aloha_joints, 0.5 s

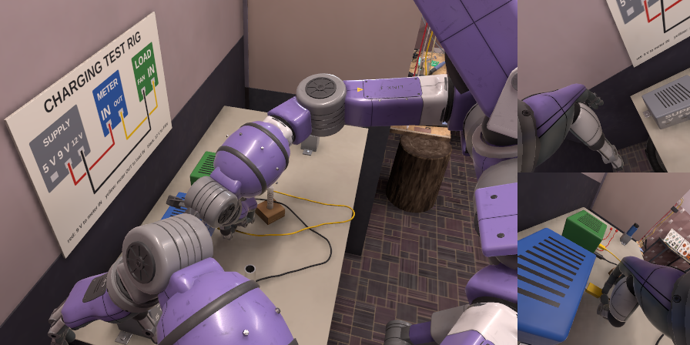R joints 115 -2 -104 64 80 -112 164, 529 -26 28, 2 -4 -100, -14 -99 4, 0, tips 17 37 107, 19 52 108, 7 44 65, -10 42 58. L joints 93 62 -44 104 57 -86 40, 571 335 192, 0 0 -100, -99 -17 0, 96, tips 15 12 123, 21 -106 124, 4 -106 125, -13 -107 122. Torso joints 368. Base. Camera 295 587 732, 22 -74 -64, -96 -28 0
[1.631, 1.089, -0.761, 1.813, 1.002, -1.498, 0.698, 1.00, 0.015, 0.012, 0.123, 0.021, -0.106, 0.124, 0.004, -0.106, 0.125, -0.013, -0.107, 0.122, 2.012, -0.030, -1.819, 1.112, 1.388, -1.960, 2.859, 0.00, 0.017, 0.037, 0.107, 0.019, 0.052, 0.108, 0.007, 0.044, 0.065, -0.010, 0.042, 0.058, 0.368, 0.000, 0.000, 0.000]

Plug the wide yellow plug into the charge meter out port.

[1.631, 1.090, -0.761, 1.814, 1.002, -1.498, 0.698, 1.00, 0.015, 0.012, 0.123, 0.021, -0.106, 0.124, 0.004, -0.106, 0.125, -0.013, -0.107, 0.122, 2.141, -0.066, -2.034, 1.151, 1.616, -1.820, 2.899, 0.00, 0.018, 0.041, 0.104, 0.020, 0.048, 0.106, 0.007, 0.044, 0.066, -0.010, 0.042, 0.058, 0.369, 0.000, 0.000, 0.000]
